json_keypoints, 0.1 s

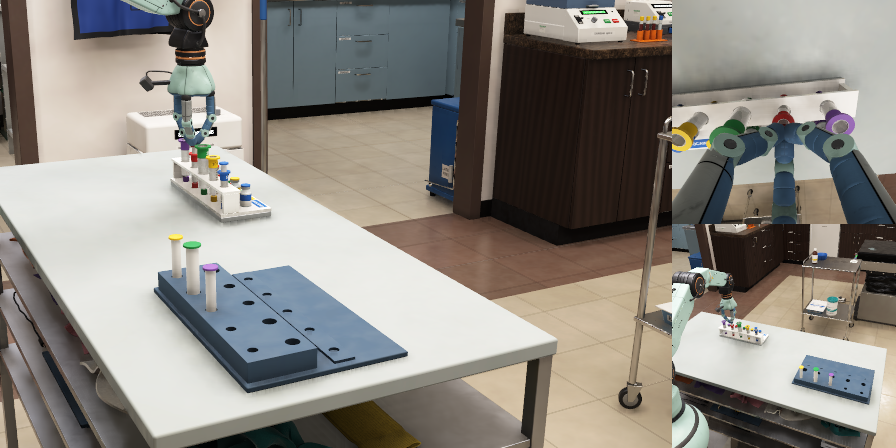R 635 133 123, 1 1 -100, 58 81 1, 0, tips 0 -7 147, 6 4 147, -6 4 147. Base. Camera 10 -1622 540, 46 84 -31, 88 -47 2
{"arm": {"points": [634.3, 132.7, 242.7, 629.1, 125.1, 122.7, 640.7, 141.4, 122.8], "thumb": [0.0, -6.6, 147.3], "index": [6.0, 3.8, 146.7], "middle": [-6.1, 3.9, 146.8]}, "base": [0.0, 0.0, 0.000]}

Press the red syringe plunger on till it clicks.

{"arm": {"points": [634.7, 132.7, 253.7, 629.1, 125.1, 133.7, 640.7, 141.4, 133.8], "thumb": [0.0, 1.6, 143.4], "index": [-3.0, -1.2, 142.7], "middle": [2.8, -1.5, 141.8]}, "base": [0.0, -0.1, 0.000]}
